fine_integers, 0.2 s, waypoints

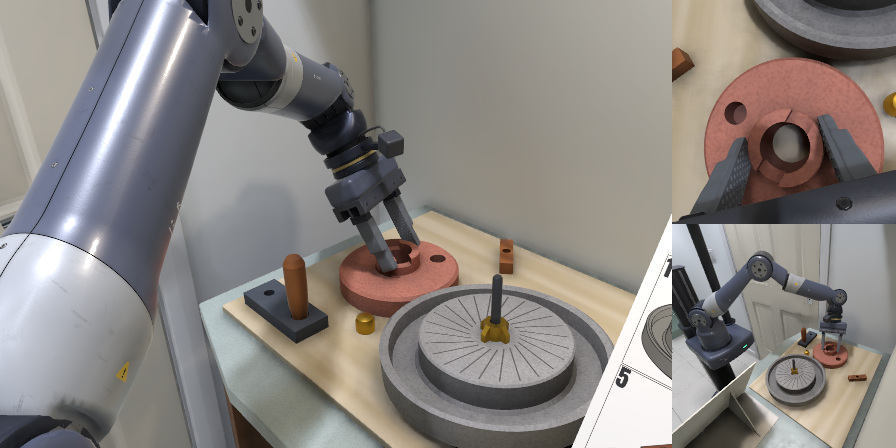R 580 282 66, 17 -44 -88, -93 -37 1, 57. Base. Camera 101 -286 486, 50 74 -45, 81 -59 -7
58018,28191,6625,23280,-15704,5736,5711,0,0,0

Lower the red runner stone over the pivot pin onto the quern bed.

58139,28278,6730,19634,-19268,4903,4784,47,22,1
